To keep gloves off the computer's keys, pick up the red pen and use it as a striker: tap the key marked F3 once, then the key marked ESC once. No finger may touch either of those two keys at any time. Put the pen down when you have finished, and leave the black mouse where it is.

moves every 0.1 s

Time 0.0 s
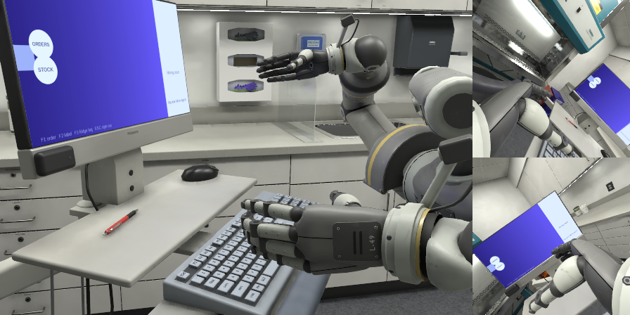C514 R522508495419522445444501583081t513490603i518589604m503590605r489590602l476588586e585539565 L518537366472510595596494529081t513510603i518411604m503411605r489410602l476412586e598596316

hold
Rm500499500
Ri498500500m500484499r500491501l500498501
Ri496500500m500463488r500464495l502480506
Ri496500500m501453468r502447473l505455497
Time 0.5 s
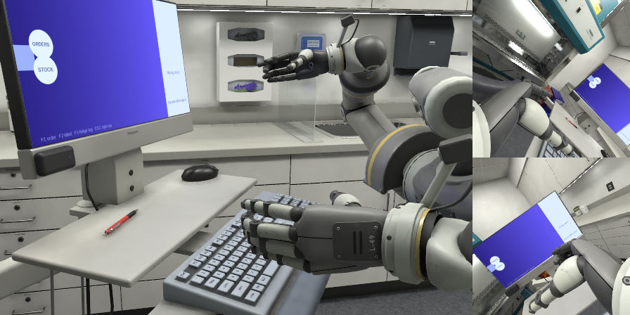C514 R522508495419522445444501583073t513490603i515589604m503561599r489564601l478575591e585539565 L517537366472510595596494529081t513510603i518411604m503411605r489410602l476412586e598596316

Ri497500500m502465463r502458456l506449473
Rm501485474l503469461
Rl502491469
Rm500499495l500500489
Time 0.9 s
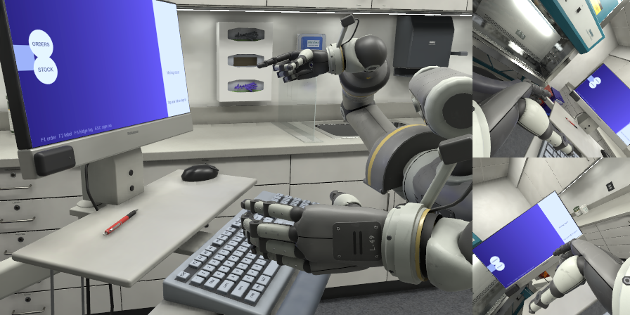C514 R522508495419522445444501583061t513489603i513589604m505536566r491533559l482533553e585539565 L517537366472510595596494529081t513510603i518411604m503411605r489410602l476412586e598596316

Rm500500496r500500496l501500496
R497502498501499499500t500503501i500497501
R493504495504499498500t500507501i500493501
R487508491507498497500t500509499i500491498l500500499
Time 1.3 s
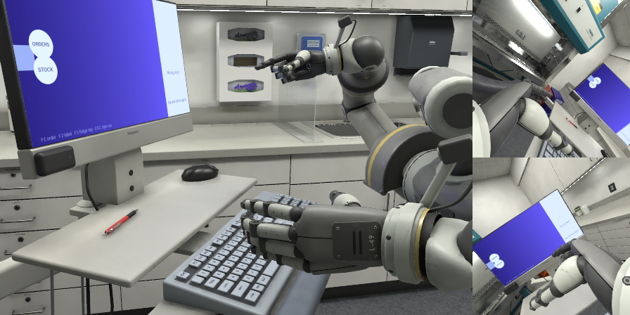C514 R520509494420525445443499582053t513494604i513583605m505536563r491533556l482533551e586538565 L517537366472510595596494529081t513510603i518411604m503411605r489410602l476412586e598596316

R482512486510497497500t500510494i500490493
R477517482513495496500t500511489i500491489
R473521480515494495500t500510488i500491489
R470523478516494495500t500510492i500491493
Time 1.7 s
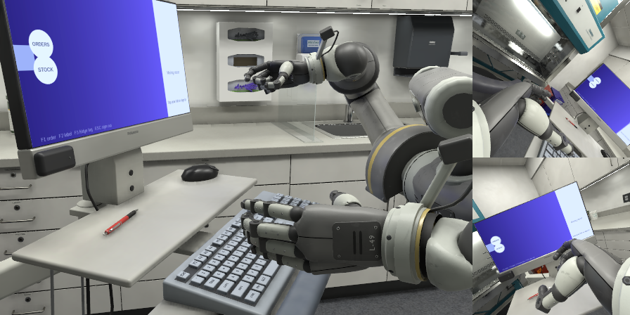C514 R510517486427541446437487576032t513508593i513569593m505536563r491533556l482533550e586528562 L517537366472510595596494529081t513510603i518411604m503411605r489410602l476412586e598596316

R470524477517495495500t501510496i501491497
R470524477517495496500t501509499
R470525477517494496500t500506498i501494498m500500499r500501499l500500499
R470526478517494497500t500498499i500499500m501500500l500501500
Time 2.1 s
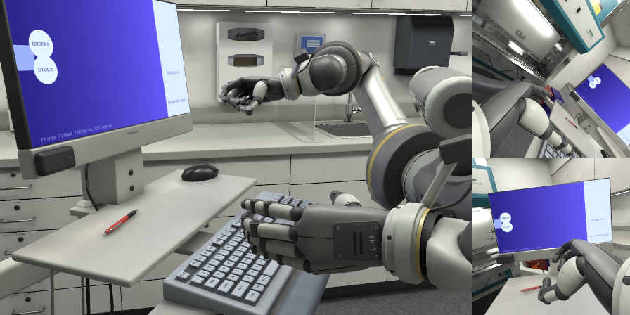C514 R497529476434559453430473566018t514518590i514561590m505537562r491534555l482533550e581513552 L517537366472510595596494529081t513510603i518411604m503411605r489410602l476412586e598596316

R470526479517495497500t500499500i500498501l501500500
R470526480517496497500t500500501
R471526481518496497500e469480469
R472526482518496497500t500504499i500496499e463492475
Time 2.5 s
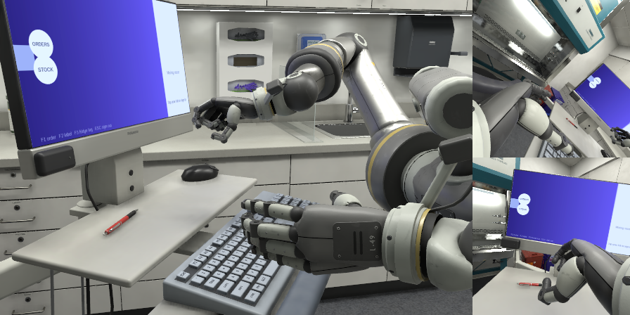C514 R485540468439572467424460552018t514518591i514560592m506536562r491534555l483533550e570502539 L518537366472510595596494529081t513510603i518411604m503411605r489410602l476412586e598596316

R472526484517496497500t501512496i502489495m500500498r500500498l500500498e459502480
R473525486517496496500t500501500i500501500m499500500r500499500l499500500e460507482
R474524488517497496500t500498501r500500501l500500501e463509482
R475523489517497496500e465512483
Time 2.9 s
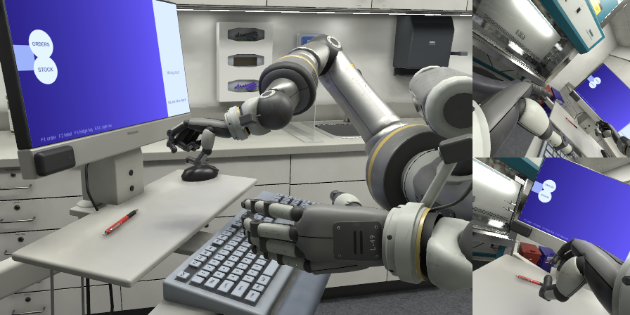C514 R475550463444581481420454539013t514522590i514557591m505536562r492534555l482533550e553503530 L518537366472510595596495529081t513510603i518411604m503411605r489410602l476412586e598596316

R475523491517497495500e467514484
R476521493517498495500e470514484
R478520495517498495500e472516486
R478520496517497494500e475517488
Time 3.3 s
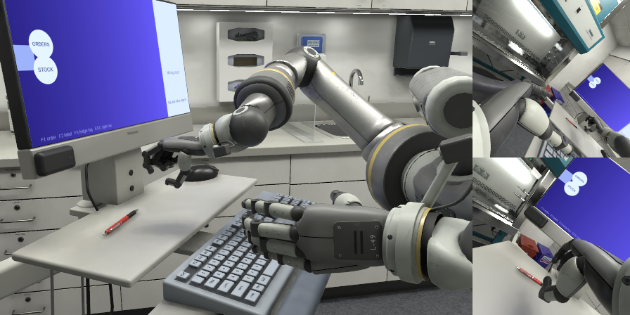C514 R464561460452588504415453522016t514520591i514560592m505536562r492534556l482533550e539510523 L518537366472510595596495529081t513510603i518411604m503411605r489410602l476412586e598596316

R478518499516497493500e479514486
R480516500516498492500e481513486
R482515501516498492500e482513487
R482515503516498491500e484515490
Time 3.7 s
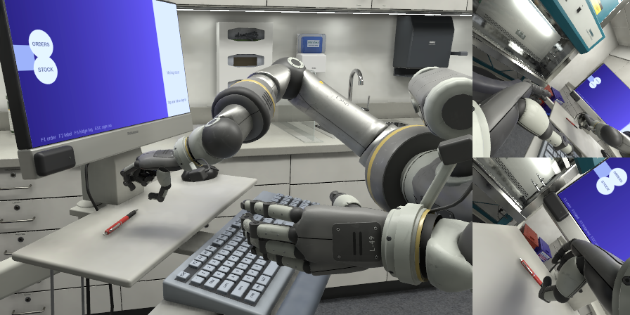C514 R455568461462590524409460508016t514520591i514560592m505536562r492534556l482533550e531516518 L517537366472510595596494529081t513510603i518411604m503411605r489410602l476412586e598596315

R483512505515497491500e486514491
R485512507515497490500e487513490
R485512507515497489500e488514492
R486510508514497489500e488514491
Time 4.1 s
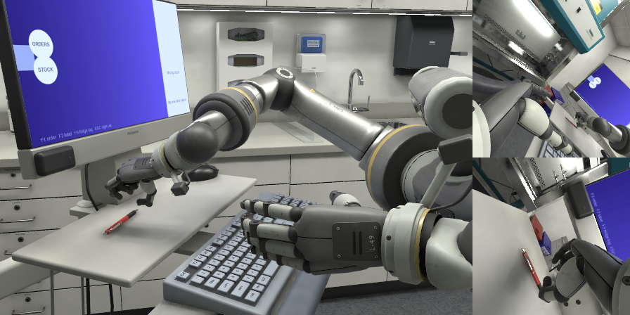C514 R449573465475587542404474496016t514520591i514560592m505536562r492534556l482533550e525522514 L517537366472510595596494529081t513510603i518411604m503411605r489410602l476412586e598596316

R487510510514497489500e489514492
R488508510513497489500e491513493
R490507510511497490500e491515495
R492504508509498492500e492515497
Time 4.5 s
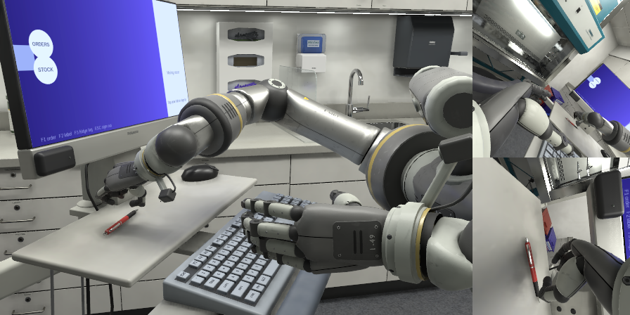C514 R445576469486581557401490489016t514520591i514560592m505536562r492534556l482533550e521528511 L518537366472510595596495529081t513510603i518411604m503411605r489410602l476412586e598596316

R494504507507498494500e493513498
R495503504505499496500e496509499
R498500503503499497500e498505499
R500500502
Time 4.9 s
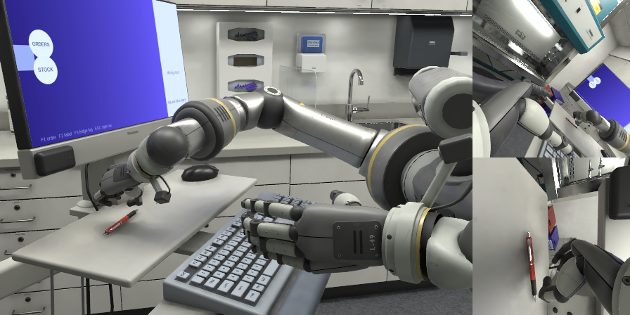C514 R443576471490578562401497487016t514520591i514560592m505536562r492534556l482533550e519532510 L518537366472510595596495529081t513510603i518411604m503411605r489410602l476412586e598596315

R499501501501500499500
hold
hold
R501499500
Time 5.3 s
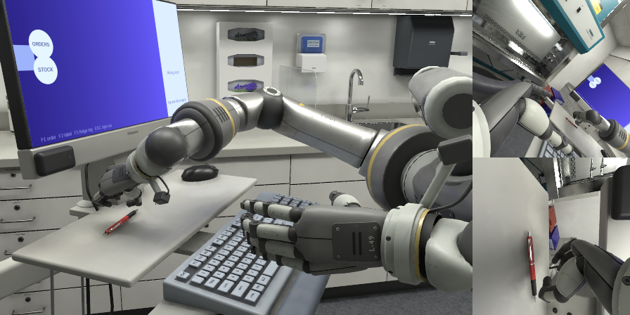C514 R443577472490578562401498487016t514520591i514560592m505536562r492534556l482533550e519532510 L517537366472510595596494529081t513510603i518411604m503411605r489410602l476412586e598596316

hold
hold
R500501500
R500506501
R500513502
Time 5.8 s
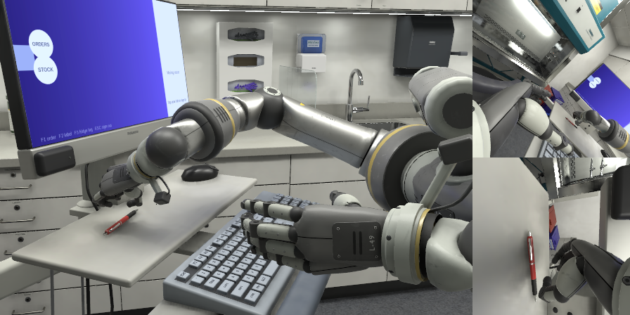C514 R443577472490578562401498487016t514520591i514560592m505536562r492534556l482533550e519532510 L518537366472510595596495529081t513510603i518411604m503411605r489410602l476412586e598596316

R500518503e498510504
R500518503
R501514503
R501510502
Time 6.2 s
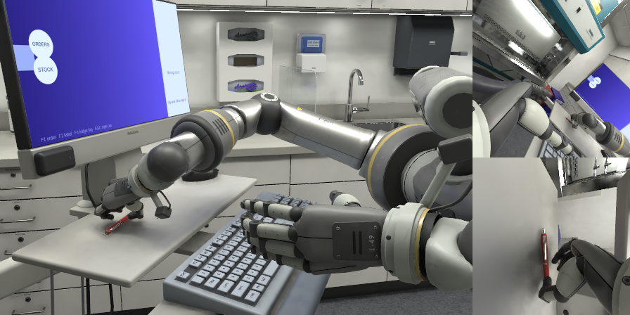C514 R443585473490578562401498487016t514520591i514560592m505536562r492534556l482533550e518535511 L517537366472510595596494529081t513510603i518411604m503411605r489410602l476412586e598596316

R500506501
R500503501
R500503500
hold
Rt501499501i500499500
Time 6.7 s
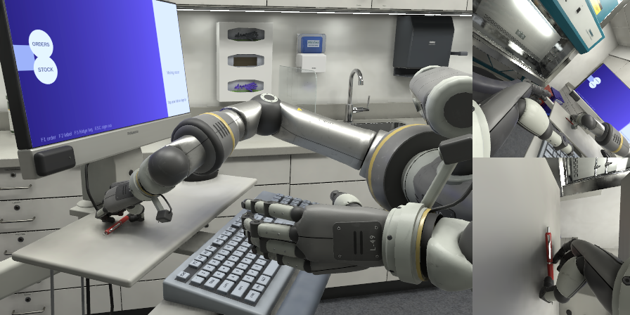C514 R443586473490578562401497487016t513520590i514560591m505536562r492534556l482533550e518536511 L518537366472510595596494529081t513510603i518411604m503411605r489410602l476412586e598596316

hold
Rt501501501i500498500
R499502500t502504500i501495500
hold
Ri501495500
R500501500t501502500i500495500
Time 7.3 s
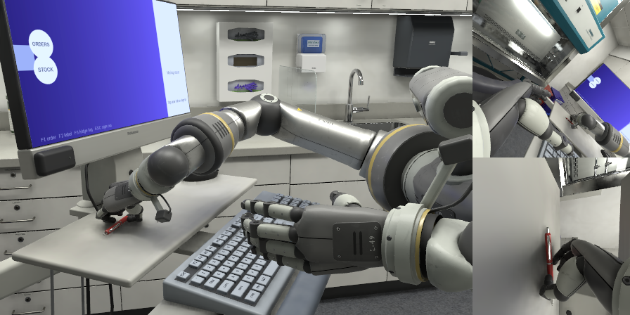C514 R443586473490578562401497487011t514523590i515556591m505536562r492534556l482533550e518536511 L518537366472510595596494529081t513510603i518411604m503411605r489410602l476412586e598596316

hold
Rt501502500i501495500
Rt501503500i501495500
hold
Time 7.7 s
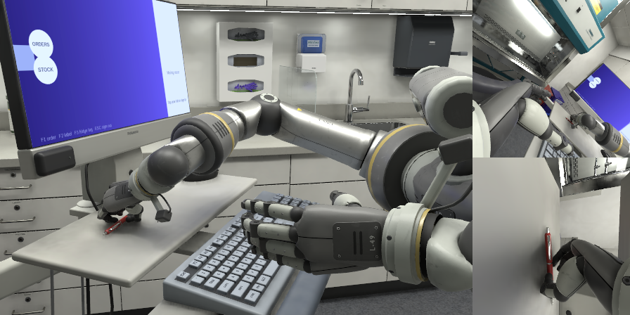C514 R443586473490578562401497487006t514526590i515551591m505536562r492534556l482533550e518536511 L518537366472510595596494529081t513510603i518411604m503411605r489410602l476412586e598596316

R500502500t500503500i500495500
hold
Rt500503500i500495500
Rt500499500i500499500
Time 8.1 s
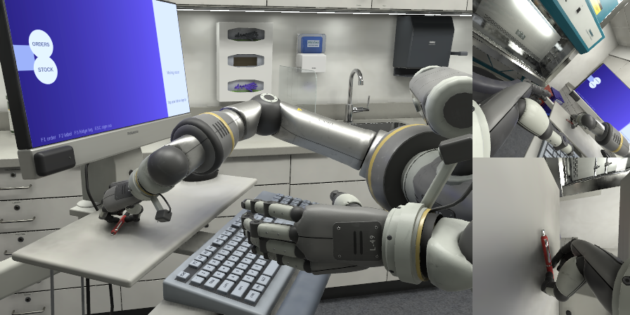C514 R443586473490578562401497487002t514528590i515548592m505536562r492534556l482533550e518536511 L518537366472510595596495529081t513510603i518411604m503411605r489410602l476412586e598596316

Rt501503498i501496498m500500499r500500498l500500499
Rt501507497i501493496m500500497l500500498
R502500499t501508496i501492496r500500497l501500498
R504497498t502509496i502492496m500500497l501500498
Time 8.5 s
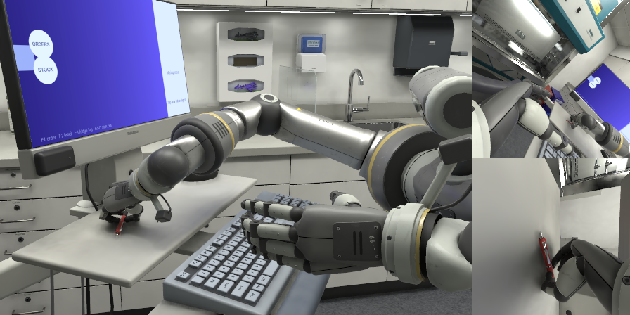C514 R443586473490578562401498487001t514528590i516547591m505536560r492534554l482533549e518536511 L517537366472510595596494529081t513510603i518411604m503411605r489410602l476412586e598596316

R507492496498500500500i502491496m500500497r500500498l501500498
R510487493495500500500t501506498i501494498r500500498l500500498
R515484488492499500500t501504499i499497499m501500497r500500498l500500498
R519482484489499499500r500500498l500500498e506495510
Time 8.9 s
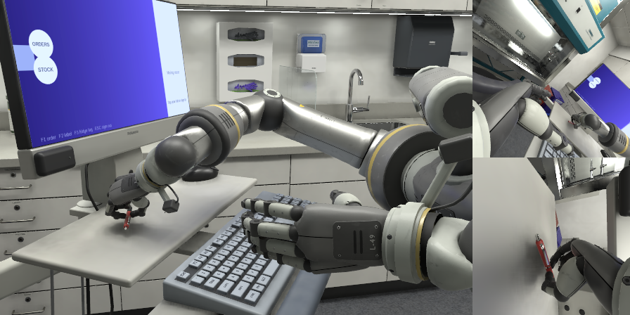C514 R448581469490582557401497487001t514528590i517546592m505536556r492534551l482533546e520533513 L518537366472510595596495529081t513510603i518411604m503411605r489410602l476412586e598596316

R522481480485499499500t501504498m500500498r500500498e506496512
R524482479482500499500m500501499l500501499e507496513
R523483478481499499500e507497513
R522483479481499499500t501505498i500496498m500501499r500501499l500501499e507498513
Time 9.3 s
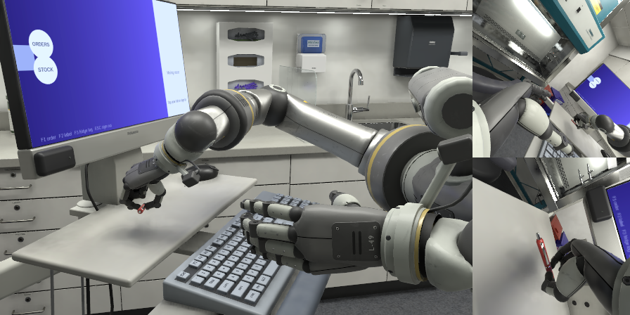C514 R458573460490593535401495487001t514528590i516546592m506537554r492534549l482534545e523531518 L517537366472510595596495529081t513510603i518411604m503411605r489410602l476412586e598596316

R522485481482499498500t501504498i500497498l500501499e506500512
R521487482482499498500e506501512
R521488482481499499500r500501499e506503513
R521489483481499499500e506504513
